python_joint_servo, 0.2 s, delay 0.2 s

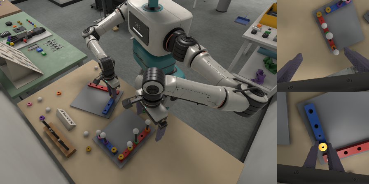R joints 67 6 -87 99 -112 93 77, 349 46 43, 0 0 -100, 25 -97 0, 25. L joints 93 92 -78 126 -81 103 -142, 310 400 228, 0 0 -100, 6 -100 0, 128. Torso joints 347. Base. Camera 489 645 804, -30 -56 -77, -88 47 0
right.servo_j([1.172, 0.110, -1.524, 1.722, -1.962, 1.626, 1.336])
right.gripper.move(0.025)
left.servo_j([1.631, 1.603, -1.353, 2.197, -1.407, 1.793, -2.471])
left.gripper.move(0.128)
torso.move(0.347)
base.move(0.000, 0.000, 0.000)

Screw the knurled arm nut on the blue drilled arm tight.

right.servo_j([1.075, 0.101, -1.428, 1.724, -2.053, 1.717, 2.179])
right.gripper.move(0.020)
